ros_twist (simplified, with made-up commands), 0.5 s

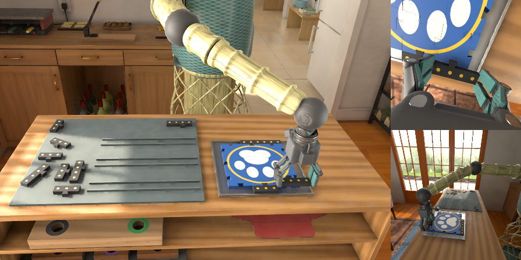R 867 249 47, -1 0 -100, -8 100 0, 94. Base. Camera 1680 -42 725, -85 -2 -53, -3 100 2

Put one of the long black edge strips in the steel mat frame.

twist: {linear: {x: 0.006, y: 0.009, z: -0.015}, angular: {x: 0.00, y: -0.01, z: 0.02}}
gripper: {position: 0.085}
cmd_vel: {linear: {x: 0.000, y: 0.000}, angular: {z: 0.000}}
